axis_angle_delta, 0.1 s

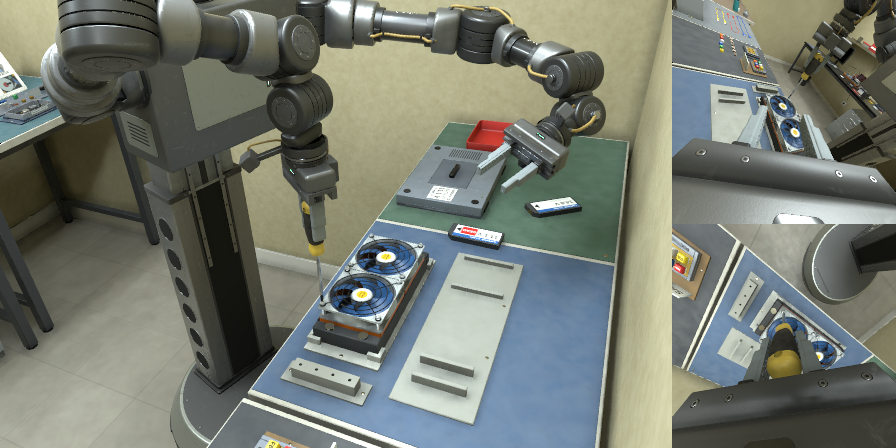R 445 -112 228, 0 0 -100, -93 37 0, 33. L 594 191 237, -24 -93 -27, -95 16 28, 46. Base. Camera 1023 -608 717, -61 58 -54, 72 69 -7

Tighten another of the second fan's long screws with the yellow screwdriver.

right position: 0.1 -0.1 0.0; rotation: 0.00 0.00 1.00 31.5; gripper: 0.0
left position: 0.0 0.0 -0.1
base: 0.0 0.0 0.0
